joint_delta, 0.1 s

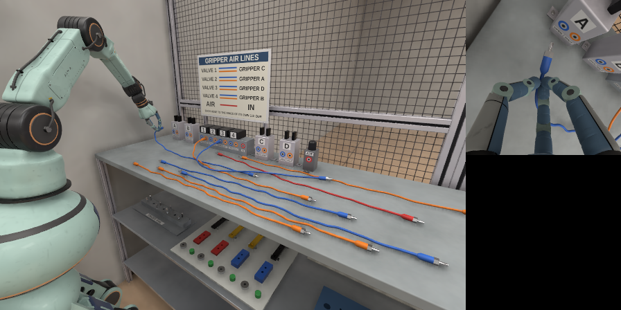R joints -34 36 86 -33 34 140, 565 321 95, 43 0 -90, 12 -99 5, 0, tips 0 -14 147, 7 1 149, -3 2 148. Torso joints 286. Base. Camera -127 -748 366, 74 58 -34, 61 -79 -2

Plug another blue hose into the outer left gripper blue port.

R485555426471552618510t500514493i476490484m520488486 B500500500
